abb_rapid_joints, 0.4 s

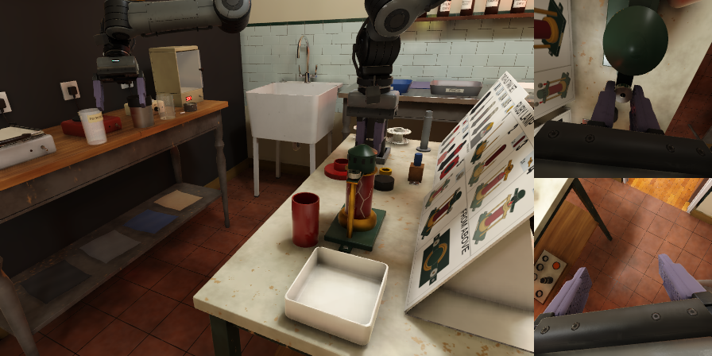R joints 29 -2 57 77 66 -101 22, 455 -474 250, 44 37 -82, 64 -77 0, 94. L joints 55 32 -102 96 -61 -32 -32, 339 144 166, 0 0 -100, -1 -100 0, 24. Torso joints 771. Base. Camera 1062 279 415, -80 -44 -40, -46 89 -4
T_ROB_R: MoveAbsJ [29.0,-1.6,56.8,77.3,65.9,-101.0,22.0], vmax, fine, tool0;
T_ROB_R: g_MoveTo 94.0;
T_ROB_L: MoveAbsJ [55.0,32.0,-101.8,95.8,-60.9,-32.0,-32.0], vmax, fine, tool0;
T_ROB_L: g_MoveTo 23.7;
Set_torso [771.4];
Set_base [0.0,0.0,0.0];

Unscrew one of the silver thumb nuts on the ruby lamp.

T_ROB_R: MoveAbsJ [29.2,-1.6,57.0,77.1,65.9,-100.8,21.9], vmax, fine, tool0;
T_ROB_L: MoveAbsJ [47.4,32.8,-90.9,94.7,-65.8,-36.7,17.4], vmax, fine, tool0;
T_ROB_L: g_MoveTo 18.1;
Set_base [0.1,0.1,0.0];
